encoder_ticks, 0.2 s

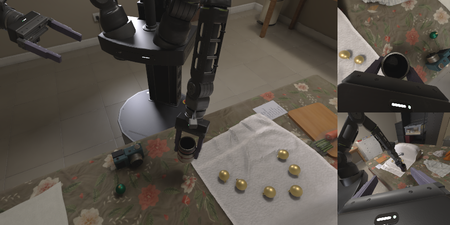R joints 47 32 54 101 21 67 79, 475 -45 485, -14 90 -41, 99 13 -4, 110. L joints 20 36 -11 116 22 2 123, 500 365 137, 35 -2 -94, -7 -100 0, 69. Torso joints 499. Camera 897 462 798, -62 -26 -74, -36 93 -3
2585,2417,2660,3192,2291,2814,2948,110,2278,2462,1922,3363,2294,2069,3448,69,499

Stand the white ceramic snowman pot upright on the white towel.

2584,2417,2660,3192,2291,2813,2948,110,2413,2432,1986,3398,2278,2047,3410,63,499
